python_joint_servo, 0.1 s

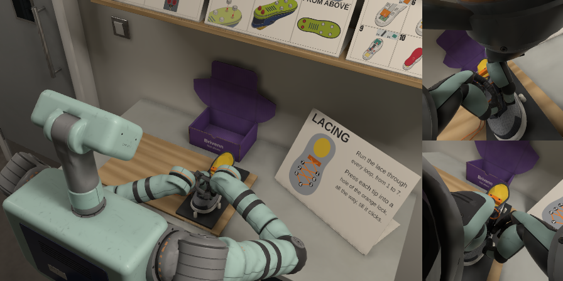R joints 47 34 -57 101 59 -79 101, 467 -30 85, -16 38 -91, 98 -1 -18, 5, tips 15 27 91, 15 53 92, 5 37 63. L joints 31 9 -46 100 22 -103 99, 468 -7 90, 17 -13 -98, -97 -17 -15, 0, tips 16 -32 90, 17 -44 92, 6 -38 52. Torso joints 359. Base. Camera -366 -492 1150, 66 37 -65, 49 -87 0
right.servo_j([0.814, 0.592, -0.988, 1.755, 1.032, -1.371, 1.754])
right.gripper.move(0.005)
right.move_thumb(0.015, 0.027, 0.091)
right.move_index(0.015, 0.053, 0.092)
right.move_middle(0.005, 0.037, 0.063)
left.servo_j([0.550, 0.152, -0.795, 1.748, 0.386, -1.790, 1.732])
left.gripper.move(0.000)
left.move_thumb(0.016, -0.032, 0.090)
left.move_index(0.017, -0.044, 0.092)
left.move_middle(0.006, -0.038, 0.052)
torso.move(0.359)
base.move(0.000, 0.000, 0.000)

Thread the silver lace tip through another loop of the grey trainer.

right.servo_j([0.814, 0.590, -0.989, 1.753, 1.031, -1.371, 1.754])
right.move_middle(0.006, 0.037, 0.062)
left.servo_j([0.546, 0.157, -0.794, 1.753, 0.386, -1.788, 1.730])
left.move_thumb(0.016, -0.037, 0.087)
left.move_index(0.017, -0.041, 0.090)
